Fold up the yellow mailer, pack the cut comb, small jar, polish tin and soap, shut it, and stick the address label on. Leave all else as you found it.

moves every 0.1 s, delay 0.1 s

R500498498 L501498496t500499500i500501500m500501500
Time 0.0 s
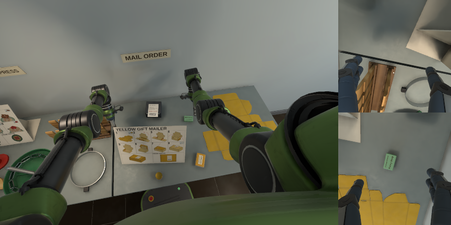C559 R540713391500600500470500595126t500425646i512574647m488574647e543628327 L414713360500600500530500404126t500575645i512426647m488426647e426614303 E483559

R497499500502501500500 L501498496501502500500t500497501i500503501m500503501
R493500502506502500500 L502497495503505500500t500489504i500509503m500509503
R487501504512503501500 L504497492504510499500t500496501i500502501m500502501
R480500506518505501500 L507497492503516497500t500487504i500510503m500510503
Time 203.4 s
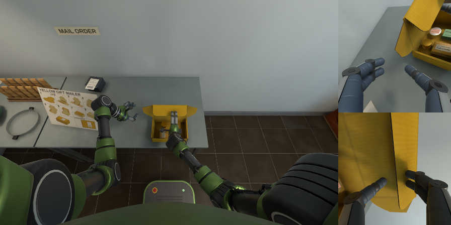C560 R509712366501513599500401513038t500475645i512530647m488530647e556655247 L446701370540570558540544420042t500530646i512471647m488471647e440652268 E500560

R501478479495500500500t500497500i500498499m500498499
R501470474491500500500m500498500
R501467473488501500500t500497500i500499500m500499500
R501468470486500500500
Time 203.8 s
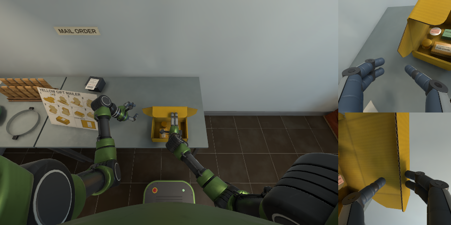C560 R509704359501519598500402519040t500472645i512529646m488529646e561655240 L446701370540570558540544420042t500530646i512471647m488471647e440652268 E500560

R500471468486500500500i500500501m500500501
R500477470488500500500
R500483476492500500500
R501491486
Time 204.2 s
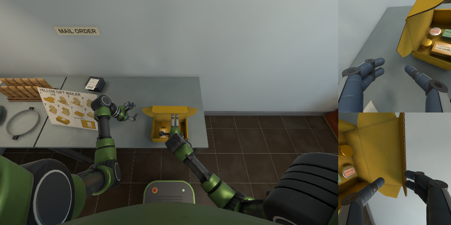C560 R509695348501535594501406535042t500470645i512529646m488529646e565654236 L446701370540570558540544420042t500530646i512471647m488471647e440652268 E500560

R500496494498500500500
R500499498
hold
hold
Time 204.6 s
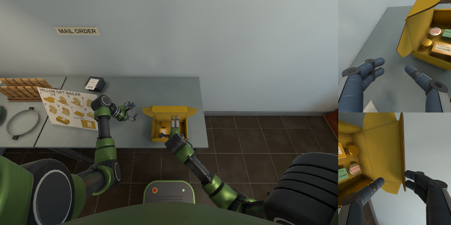C560 R509693346501537593501407537042t500470645i512529647m488529647e565654236 L446701370540570558540544420042t500530646i512471647m488471647e440652268 E500560

R507496499499502501500 L505499503497500500500
R516492500497504503500 L509499507494500500500
R530487502494507505500 L515498513491500500500
R542484504491509508500 L518499515490500500500
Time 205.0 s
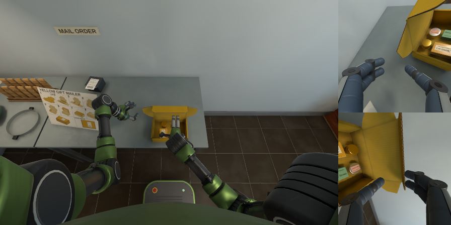C560 R512692346503539592503408539042t500470645i512529647m488529647e566654234 L448701372540573555540540418042t500530646i512471647m488471647e440651273 E500560

R551485508487510510500 L516498514491500500500
R556489512483508513500 L512499510493500500500
R555497520481504516500 L507499505
R552505527480500519500 L503499501498500500500
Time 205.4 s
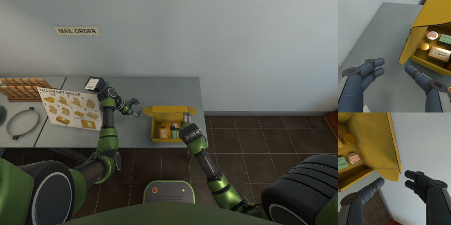C560 R527688349507552585517416551042t500470645i512529647m488529647e563654232 L452701376540578548540532414042t500530646i512471647m488471647e439649279 E500560

R545514535480496521500
R540519539481494522500 L500499499
R534520540483494522500
R529519537484495521500
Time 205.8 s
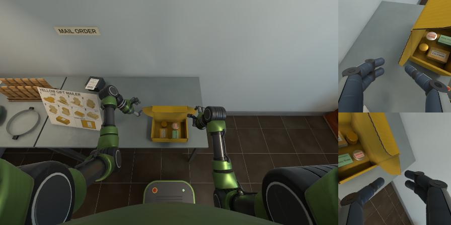C560 R545694361486572568535440572042t500470645i512529647m488529647e557655254 L453701376540579547540531414042t500530646i512471647m488471647e440648281 E500560

R522516532485496518500
R516513526486497515500
R510509518489498511500
R506506512492500508500
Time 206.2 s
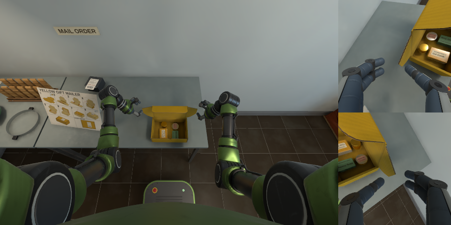C560 R551699371468577554541460582042t500470645i512529647m488529647e561652269 L453701376540579547540531414042t500530646i512471647m488471647e439648280 E500560

hold
hold
hold
hold
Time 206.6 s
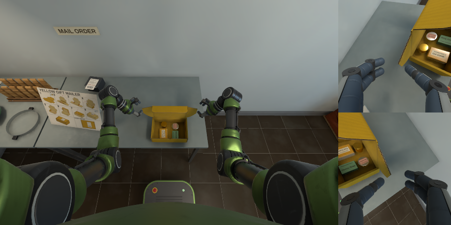C560 R553701374462579549543469584042t500470645i512529647m488529647e563649277 L453701376540579547540531414042t500530646i512471647m488471647e439648280 E500560

R500500499
hold
L499500499
L499500498
hold
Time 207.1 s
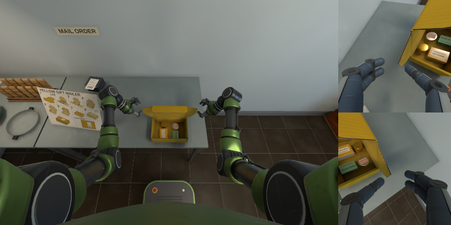C560 R553701374462579549544469584042t500470645i512529647m488529647e563649277 L453701376540579547540531414042t500530646i512471647m488471647e439648280 E500560

hold
hold
R497504499 L504504499t500499500i500501500m500501500
R492510499t500504499i500496499m500496499 L508510499t500494499i500504499m500504499
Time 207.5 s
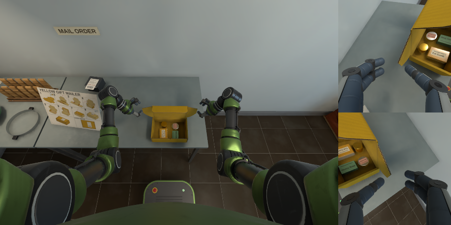C560 R553701374462579549544468584042t500470645i512529647m488529647e563649277 L453701376540579547540531414042t500530646i512471647m488471647e439648280 E500560

R486518500t500503500i500497500m500497500 L514518499t500497500i500504500m500504500
R482523500500499501500t500505499i500496499m500496499 L518523499t500493498i500506499m500506499
R482523500t500513497i500490498m500490498 L518523499t500497500i500503500m500502500
R485519499t500503501i500496501m500496501 L515520499t500495499i500504499m500504499
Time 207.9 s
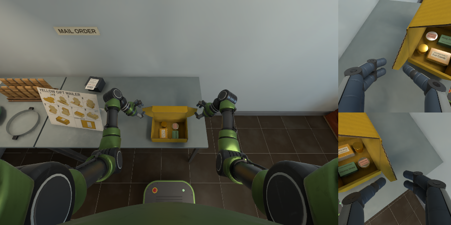C560 R548708375461579548543469585034t500474645i512525646m488525646e562649277 L458708376540579547540530414031t500524645i512476646m488476646e441649280 E500560

R490512499500500500500t500503500i500498500m500498500 L509512499t500486496i500511497m500511497
Rt500511497i500491498m500491498 L505505499t500498500i500502500m500502500
Rt500499501i500500501m500501501 Lt500492498i500507499m500507499
Rt500500502i500499501m500499501 Lt500504503i500500502m500500502
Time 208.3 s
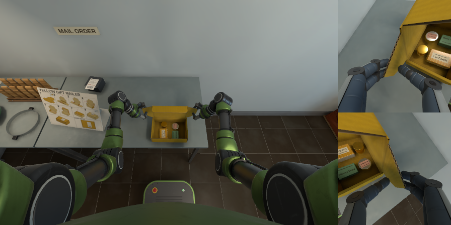C560 R544712375461579548543469585016t500484643i512517645m488517645e561649278 L461712376540579547540531414018t500516643i512482645m488482645e442649280 E500560

Rt500497502i500501501m500501501 Lt500499500i500501500m500501500
Rt500507498i500495498m500494498 Lt500504502i500499501m500499501
Rt500500501i500500501m500500501 L500500499i500499501
Rt500504499i500497500m500497500 Lt500499501i500502501m500502501
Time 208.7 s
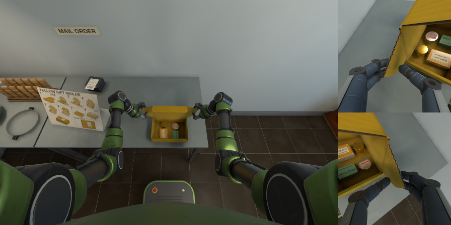C560 R545712375461579548543469585015t500484644i512516645m488517646e561649278 L461712376540579547540531414018t500517645i512483646m488483646e442649280 E500560

Rt500510496i500491498m500491498 Lt500499500i500501500m500501500
Rt500521490i500483493m500483493 L500499499t500490496i500508497m500507497
Rt500520490i500483493m500483493 Lt500498499i500502499m500502499
Rt500511495i500491496m500488495 Lt500490497i500508498m500508498
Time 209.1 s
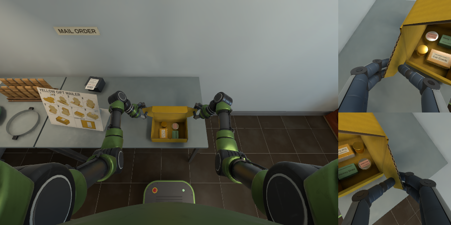C560 R545712375461579548543469585000t500494641i512508643m488511645e561649278 L461712376540579547540531414009t500512643i512487645m488486645e442648280 E500560

R500499499t500504500i500497500m500492498 Lt500486494i500512496m500513496
Rt500499502i500501502m500498500 Lt500483491i500514494m500514494
Rt500498502i500502501 Lt500507504i500494503m500497502
Rt500501500i500499499m500496498 Lt500505503i500497502m500499501
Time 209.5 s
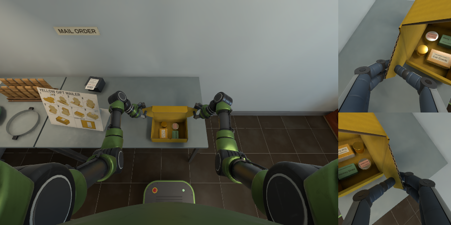C560 R545712375461578548543469585001t500492643i512509645m488512646e561649278 L461712376540579547540531414000t500508642i512492644m488489645e442648280 E500560

Rt500508496i500493497m500490496 Lt500495498i500505499m500507498
Rt500515492i500488494m500484493 Lt500481490i500515493m500516493
Rt500515491i500487494m500484492 Lt500479488i500517492m500518492
R500499499500501500500t500516491i500486494m500482492 L500499499500499500500t500482490
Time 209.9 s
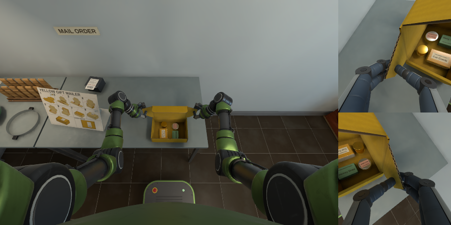C560 R544712375461579548543469585000t500494641i512508644m488511645e561649278 L461712376540579547540531414000t500507642i512494644m488490645e442648280 E500560

R500499497500503501500 L500499497500497499500m500517492
R499499494500507502500 L501499494500493498500
R498500490500512503500 L501499490500488497500t500483491
R497500487500517504500t500516492m500482492 L502499486501482496500
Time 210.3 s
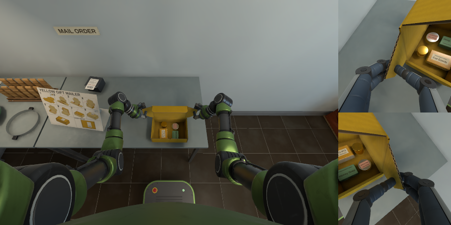C560 R544712373463578551549470582000t500494641i512507644m488511645e561650274 L461712374538578549547530417000t500507642i512494644m488490645e442650276 E500560

R496500485501521505500 L503500484501479495500
R495500484501523506500 L505500484501478494500
R494501484501523508500 L506500485501478492500
R493501486501522509500 L508500486501478491500
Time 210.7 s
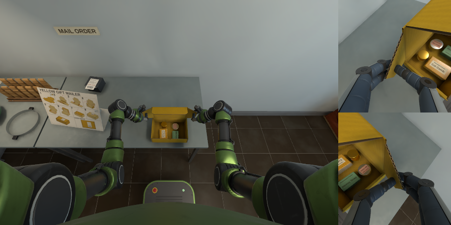C560 R543712369473576560570473566000t500494642i512507644m488511646e559654262 L462713370529576558568527432000t500507642i512494644m488490645e444653264 E500560

R491501487501521510500 L509500486501478490500
R490501487501521510500 L510500487501478490500
R489501487501521510500 L510500488501479490500
R489501488502522510500 L511500488502479490500
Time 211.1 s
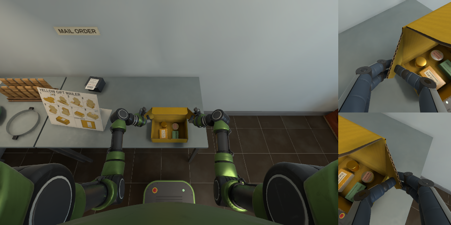C560 R540713365481573566587482545000t500495642i512507645m488511645e557655251 L465713366521573565586518452000t500507642i512494644m488491645e445655253 E500560

R488501490503522509500 L512500490502479490500
R487501492503522509500i500486492 L513500491503478491500
R486501493503522508500 L514500493504478492500
R486501495504522508500 L515500494504478492500
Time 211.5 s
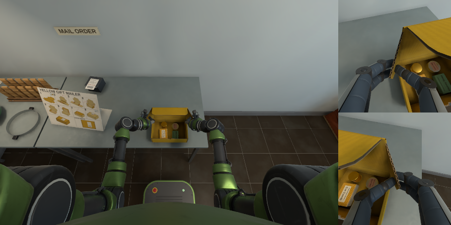C560 R536713363492570571598491520000t500495642i512507644m488510645e556655242 L469713364510570571597509477000t500507642i512494645m488491644e446655243 E500560

R486501495504521507500 L515500495504478492500
R486501495505520507500 L515500494505480492500
R488503493508515507500 L512503492508485493500
R491506489512509506500 L509506489512491494500i500515492m500514494
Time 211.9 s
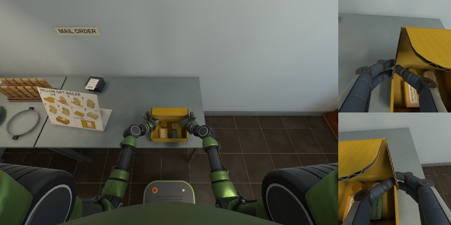C560 R532714361504567574600497497000t500494642i512507644m488510645e557655237 L473714362499567575600502499000t500507642i512493645m488492644e445655238 E500560

R496510485517502504500 L505510485516498496500
R499514483520496503500 L502513483520504497500
R501516482522493502500 L500516482522507499500
R502517483522491501500i500485492m500485493 L498517483523509499500
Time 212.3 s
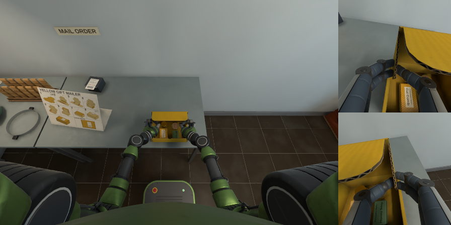C560 R531718356501549587600503497000t500494642i512508644m488509644e559654230 L474718357502549587600496500000t500507642i512493645m488493644e444654232 E500560

R502517485522491501500 L498517484523510499500
R503517487523490500500 L497517486523510499500i500517491m500512495
R503518488523490500500 L498518488523510499500
R503518489522491500500 L498518489522509500500
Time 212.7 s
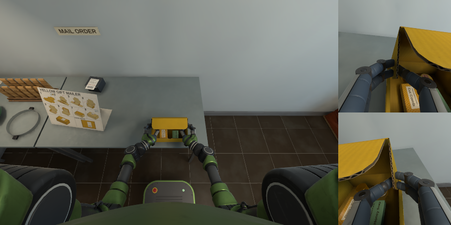C560 R531723352491528596600503508000t500494642i512508644m488509644e558654232 L474723353511528595599496489000t500507643i512493645m488493644e445654233 E500560

R502515491519493500500 L498515491519508500500
R502511494515495499500t500517490i500484492m500486494 L499512493515506501500
R501506496509497499500 L499507496509503500500
Rt500518489m500488495
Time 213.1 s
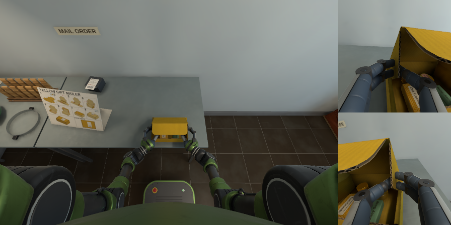C560 R532728349483507598599500517000t500493643i512507644m488507644e557655246 L473728350520507598598500480000t500508643i512494645m488493643e446655247 E500560

L499501498502501500500m500510496
R501499498501500500500 L500500498
hold
hold
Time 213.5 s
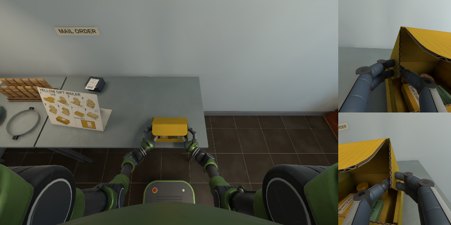C560 R532728349483505598599500517000t500493643i512507644m488507644e556655247 L473728350520505598598500480000t500508643i512494644m488494643e446655249 E500560

Rt500519489i500485492m500489496
R500499499
hold
hold
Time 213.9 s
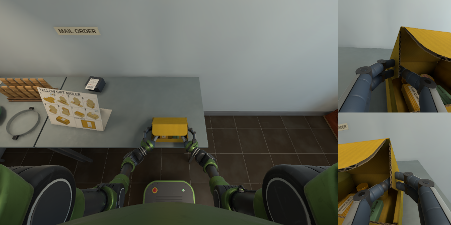C560 R532729349483505598599500517000t500493643i512507644m488507644e557655247 L473728350520505598598500480000t500508643i512494645m488494643e446655249 E500560

hold
Rt500517491i500487494m500491497 L499500498500500500500t500481489m500509497
Rt500507497i500494498m500496499
Rt500499500i500501500m500501500
Rt500498500i500502500m500502500
Rt500498500i500503500m500503500
Rt500497500i500504500m500504500
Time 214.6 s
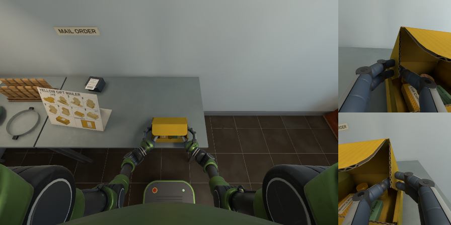C560 R532728349483505598599500517002t500490644i512509645m488509644e556655247 L473728350520506598598500480000t500508643i512494645m488493643e446655248 E500560

Rt500498499m500503500 L500500499
hold
R500500498t500496501i500504501m500503501
R501499491t500493502i500507501m500507502
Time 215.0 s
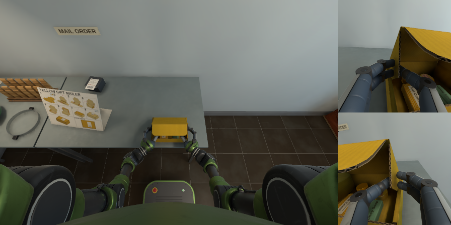C560 R532728349483505598599500517009t500487643i512513645m488512644e556655247 L473728350520506598598500480000t500508643i512494645m488493643e446655249 E500560

R503497480m500506502
R505496471t500494501i500506501m500506501 Li500517490m500508498
R507495468t500496501m500504501
R520489474t500493501i500506501m500507501
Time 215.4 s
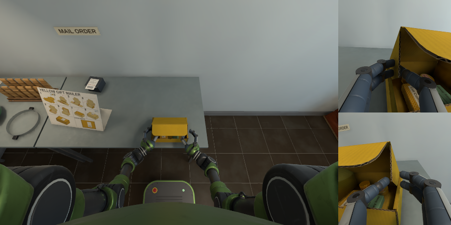C560 R533728342483505598599500517022t500480645i512519646m488519646e556655241 L473728350520506598598500480000t500508643i512494644m488493644e446655248 E500560

R535482483501499499500t500497500i500503500m500503500
R540475494501495496500t500494500i500507500m500507500
R534472500501490492500t500498500i500502500m500502500
R521470504499485487500t500493500i500507500m500507500
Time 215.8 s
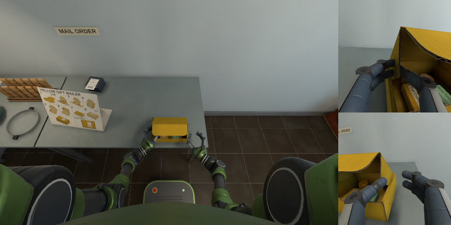C560 R544721337480505598598497520033t500474645i512525646m488525647e552654233 L473728350520506598598500480000t500508643i512494644m488493644e446655249 E500560

R510469505498481483500t500497500i500502500m500502500
R500470505496479480500t500493500i500507500m500507500
R495471504494479479500t500498500i500502500m500502500
R491474502492480478500t500495500i500505500m500505500
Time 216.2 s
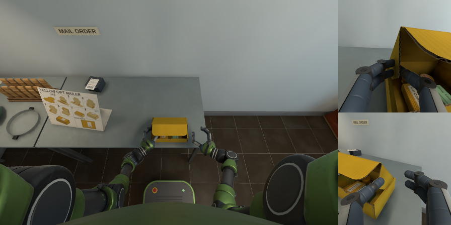C560 R546710339458517589586477545045t500468645i512530647m488530647e548654232 L473728350520506598598500480000t500508643i512494644m488493644e446655249 E500560

R488476501491482477500
R485478500490483476500i500503500m500503500
R483479500490485475500
R481480500490486473500
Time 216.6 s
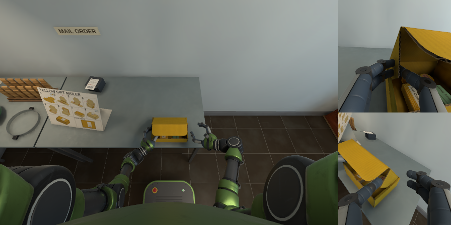C560 R542704339448537577568463563051t500465645i512533646m488533647e549654231 L473728350520506598598500480000t500508643i512494644m488493644e446655249 E500560

R479482500490487471500
R474484501490489468500
R469488503490491466500
R463492505491493465500
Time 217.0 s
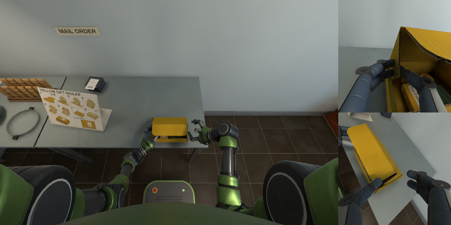C560 R533698339459567562538451578051t500465645i512533646m488533647e555654233 L473728350520506598598500480000t500508643i512494644m488493644e446655249 E500560

R459497505493494466500
R456502504495496467500
R454506502497497470500
R458511502498497475500
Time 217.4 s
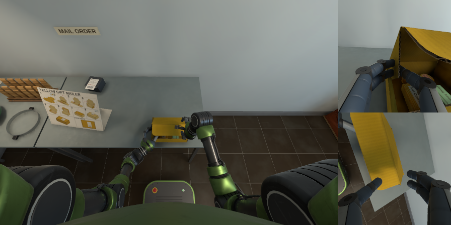C560 R519699341487583555513447584051t500465645i512533646m488533647e557655244 L473728350520506598598500480000t500508643i512494644m488493644e446655248 E500560

R467515503498497481500
R480521506497498489500 Lt500480488i500518490m500507498
R490525509496499495500
R497525511496500499500
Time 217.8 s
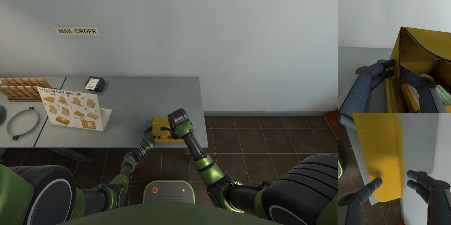C560 R510706343501585552501448585051t500465645i512533646m488533647e552655254 L473728350520506598598500480000t500508643i512494644m488493644e446655248 E500560

R500520510498500500500
R501512506
hold
hold
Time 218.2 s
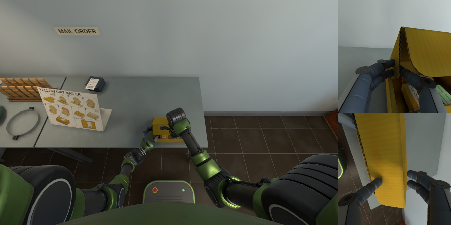C560 R510711346501586550501450586051t500465645i512533646m488533647e551654257 L473729350520506598598500480000t500508643i512494644m488493644e446655248 E500560

hold
Lt500488494i500511494m500504499
Lt500498499i500502499m500501500
Rt500499500 Lt500501500i500499500m500499500
Lt500502500i500498500m500498500
L500499499t500503500i500497500m500496500
Lt500503500i500496500m500496500
Li500497500
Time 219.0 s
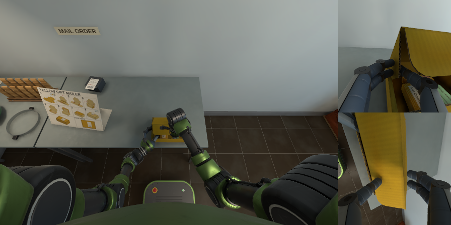C560 R510711346501586550501450586052t500465645i512533646m488533647e551654257 L473728350520505598598500480004t500512644i512491645m488490644e446655249 E500560

Lt500503501i500496501m500497501
L500499495t500507501i500492501m500493501
L498498485m500493502
L496497475t500506501i500493501m500493501
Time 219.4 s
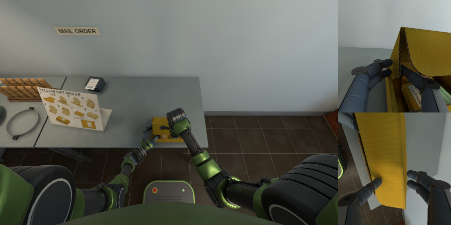C560 R510711346501587550501450586052t500465645i512533646m488533647e551654257 L473728349520505598598500480015t500517644i512485645m488485645e446655247 E500560

L494496468m500496501
R500500499 L492496471499502501500t500502501
Rt500500501 L487498483494507503500
L482502496490512505500t500501500
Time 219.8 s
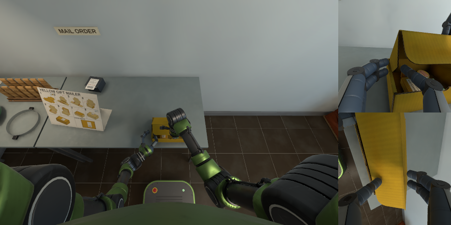C560 R510711346501586550501450586052t500465645i512533646m488533647e551654257 L471727340521506598598500479024t500521645i512480646m488480646e447655238 E500560

L480505506486515506500
L483507511485515506500m500499500
L490507517485515506500
Rt500501500 L496506522485515507500
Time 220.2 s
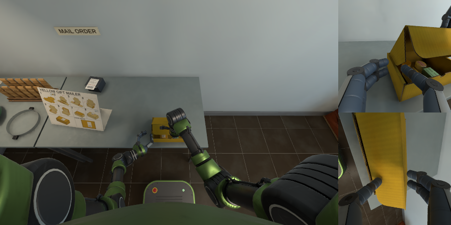C560 R510711346501587550501450587052t500465646i512533646m488533647e551654257 L465729341535521591593502464025t500522645i512480646m488480646e448655239 E500560

R500501499 L500506525485515507500
R500504499500500500500t500503499i500499500m500499500 L502507523487514506500
R500511499499500500500t500506498i500496499m500496499 L502509517491510504500
R500518499498500500500t500501500i500499500m500499500 L502510510494506502500
